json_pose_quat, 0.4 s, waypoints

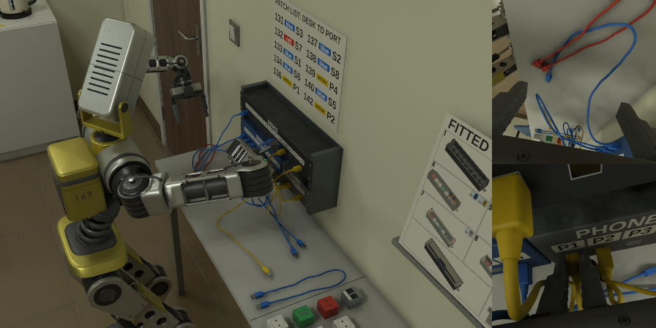R 536 -102 179, 70 -2 -72, -2 -100 1, 14. L 430 381 187, -1 -53 -85, 100 -3 0, 100. Base. Camera -208 -1341 1245, 37 73 -57, 89 -45 0
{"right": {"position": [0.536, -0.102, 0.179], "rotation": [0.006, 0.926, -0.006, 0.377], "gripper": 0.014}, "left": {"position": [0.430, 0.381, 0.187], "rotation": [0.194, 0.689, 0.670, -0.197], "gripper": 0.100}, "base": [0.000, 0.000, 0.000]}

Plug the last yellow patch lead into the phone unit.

{"right": {"position": [0.536, -0.102, 0.178], "rotation": [0.002, 0.923, -0.010, 0.385], "gripper": 0.000}, "left": {"position": [0.431, 0.381, 0.185], "rotation": [0.189, 0.694, 0.667, -0.196]}}
